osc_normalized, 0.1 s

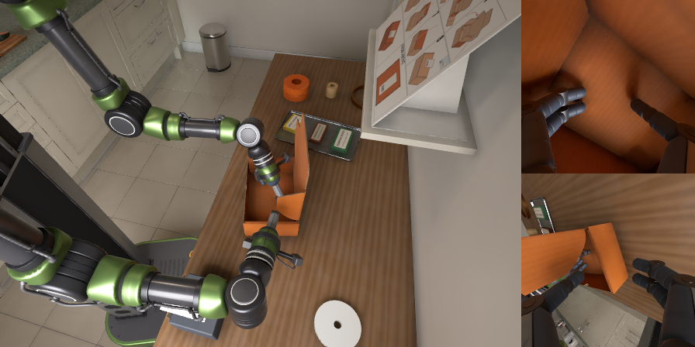R 518 -136 120, 19 60 -78, -33 -71 -62, 66, tips 0 -42 141, 12 41 143, -12 41 143. L 544 74 12, 10 6 -99, 41 -91 -1, 59, tips 0 39 137, 12 -37 139, -12 -38 138. Base. Camera 489 -457 812, 2 60 -80, 99 -9 -4

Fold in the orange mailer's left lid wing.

[0.000, 0.000, 0.000, 0.000, 0.000, 0.000, -0.06, 0.000, 0.000, 0.000, 0.000, 0.000, 0.000, 0.000, 0.000, 0.000, 0.000, 0.000, 0.000, 0.000, 0.000, 0.000, 0.30, 0.000, 0.000, 0.000, 0.000, 0.000, 0.000, 0.000, 0.000, 0.000, 0.000, 0.000, 0.000]
